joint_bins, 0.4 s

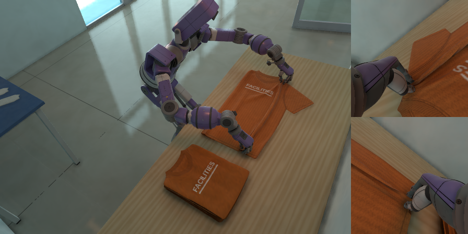R joints 102 49 -67 75 -122 59 -153, 679 -303 17, 0 0 -100, 100 1 0, 2, tips 15 34 125, 22 52 126, 4 51 126, -12 49 122. L joints 100 49 -65 76 57 -59 27, 676 308 17, 0 0 -100, -100 0 0, 4, tips 14 -32 125, 21 -51 126, 4 -52 126, -13 -48 122. Torso joints 315. Base. Camera 899 -1063 1134, -44 50 -74, 82 57 -10

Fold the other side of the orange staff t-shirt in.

128 128 128 127 128 128 128 0 133 159 111 125 110 119 129 118 123 128 128 128 128 128 128 127 128 128 128 2 132 96 110 127 143 118 129 138 122 128 128 128 128 128 128 128
